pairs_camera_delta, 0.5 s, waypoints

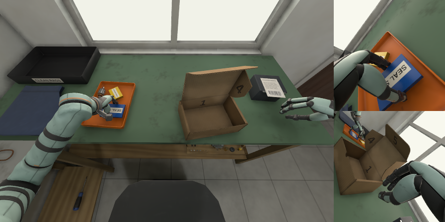R 388 8 394, -33 25 91, -70 -71 -6, 13, tips 13 27 104, 18 52 106, 3 52 105. L -244 -4 556, 0 50 87, -7 87 -50, 66, tips 13 -2 105, 18 -82 107, 3 -80 105. Base. Head 0 45. Camera 1262, 0 -52 -85

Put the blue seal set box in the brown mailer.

R: position x=+0 y=+0 z=+0 thumb thumb_x=+0 thumb_y=+0 thumb_z=+0 index index_x=+0 index_y=+0 index_z=+0 middle middle_x=+0 middle_y=+0 middle_z=+0 | L: position x=+0 y=-21 z=-35 grip=-15 thumb thumb_x=+0 thumb_y=-8 thumb_z=+0 index index_x=+0 index_y=+2 index_z=+1 middle middle_x=+0 middle_y=+6 middle_z=+0 | base forward=+0 left=+0 turn_left=+0.0
